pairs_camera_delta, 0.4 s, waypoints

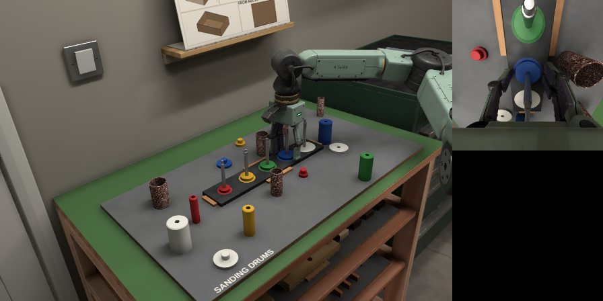R 170 -2 1090, 8 87 48, -65 -32 69, 59. Base. Camera 579, -7 -87 -48

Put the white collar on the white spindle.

position x=+8 y=-80 z=-40 rotation rx=+0.6 ry=+6.2 rz=+3.6 grip=+9 | base forward=+0 left=+0 turn_left=+0.0
